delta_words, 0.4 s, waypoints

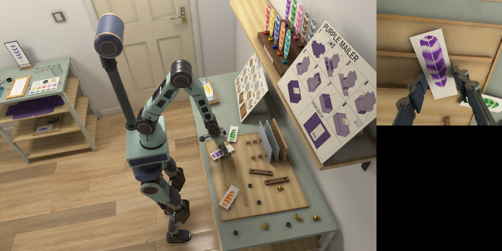R 37 1357 1036, 21 97 9, -45 1 89, 50. Base. Camera 1399, -9 73 67, 99 12 0

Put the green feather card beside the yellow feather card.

R down 2 tipaway 0 open 15 B500500500
